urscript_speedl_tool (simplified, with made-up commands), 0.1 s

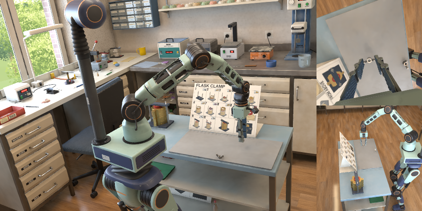R 348 818 1524, 0 100 0, -54 0 -84, 40. Base. Camera 893, -5 36 93, 99 13 0

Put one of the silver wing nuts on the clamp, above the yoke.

speedl(in_tool([-0.245, -0.057, -0.102, 0.00, 0.02, -0.07]), a=5)
rq_move(197)
set_base([0.000, 0.000, 0.00])
